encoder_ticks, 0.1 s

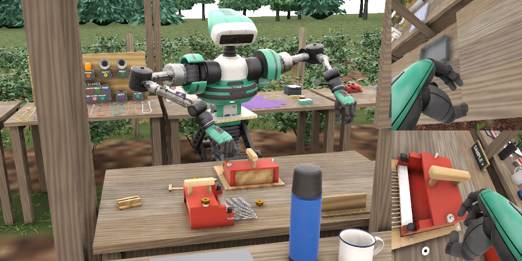R joints 110 71 -120 106 98 -38 -8, 498 -258 947, -3 2 -100, 79 62 -1, 16, tips 17 25 107, 17 69 108, 6 43 74, -10 40 65, -22 40 57. L joints 32 103 -35 126 69 -49 45, 432 378 1008, 0 1 -100, -100 -8 0, 32, tips 15 -23 124, 24 -70 126, 6 -70 125, -10 -40 66, -21 -39 59. Torso joints 293. Base. Camera 1879 -911 1505, -90 35 -28, 37 93 -3
3298,2853,685,3252,3162,1614,1958,16,17,25,107,17,69,108,6,43,74,-10,40,65,-22,40,57,2415,3220,1649,3482,2832,1487,2564,32,15,-23,124,24,-70,126,6,-70,125,-10,-40,66,-21,-39,59,293,0,0,2048

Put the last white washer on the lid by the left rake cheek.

3331,2899,654,3364,2849,1571,2409,16,17,25,107,17,69,108,6,43,74,-10,40,65,-22,40,59,2414,3219,1649,3481,2832,1486,2563,32,15,-23,124,24,-71,125,6,-71,125,-10,-40,65,-21,-39,59,293,0,0,2048
